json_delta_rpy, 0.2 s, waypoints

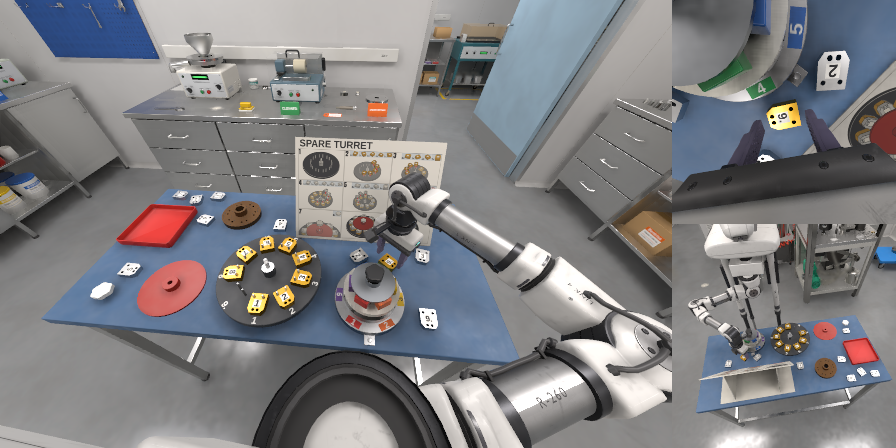R 638 -84 42, 0 0 -100, 63 77 0, 58. Base. Head 8 46. Camera 250 12 554, 69 10 -72, 14 -99 0

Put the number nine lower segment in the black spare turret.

{"arm": {"position": {"x": 0.0, "y": 0.3, "z": -2.4}, "rotation": {"roll": 0.0, "pitch": -0.1, "yaw": -0.1}}, "base": {"forward": -0.2, "left": 0.1, "turn_left": 0.0}}
